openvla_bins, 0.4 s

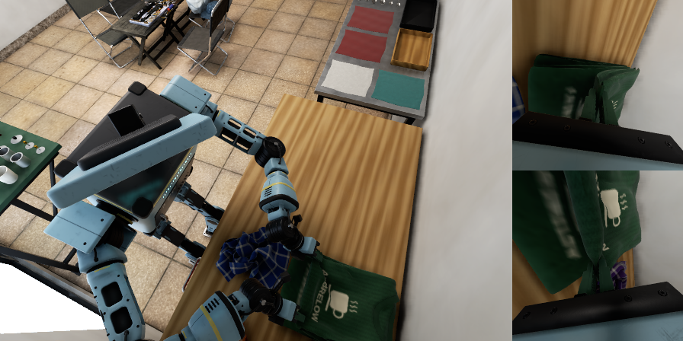R 137 467 819, 67 57 47, 64 -14 -76, 7. L 215 307 906, 67 58 46, 64 -13 -76, 8. Base. Camera 1852, -5 -51 -86

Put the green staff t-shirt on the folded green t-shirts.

108 129 147 129 126 130 12 109 130 148 130 125 130 14 128 128 128
